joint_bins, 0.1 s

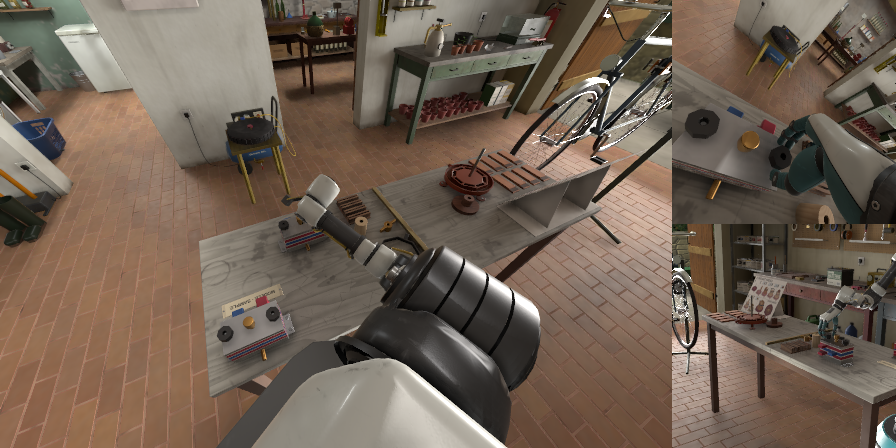R joints 7 32 97 9 -74 39, 468 -463 120, -1 -2 -100, 82 -57 0, 38, tips 14 20 124, 24 73 125, 7 73 125, -10 40 64, -21 39 57. Torso joints 429. Base. Head -50 49. Camera 42 -65 729, 42 -51 -75, -77 -64 0

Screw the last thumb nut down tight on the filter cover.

126 140 126 162 139 91 104 128 128 128 128 128 128 128 128 128 128 128 129 128 128 129 128 128 128 128 128 128
